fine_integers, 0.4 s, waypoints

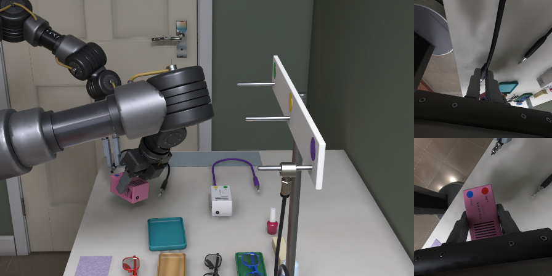R 478 -146 91, -15 52 -84, 99 11 -11, 50. L 528 6 83, -20 -43 -88, 70 -69 18, 11. Camera -210 -1195 730, 61 69 -38, 75 -66 0
47801,-14649,9133,-17745,-19298,-3999,4961,52804,588,8278,25611,10125,-5018,1052

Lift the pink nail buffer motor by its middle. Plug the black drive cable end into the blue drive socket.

46084,-16650,10912,-21469,-14076,-3907,3960,50833,-6129,12179,23042,10075,-2601,16
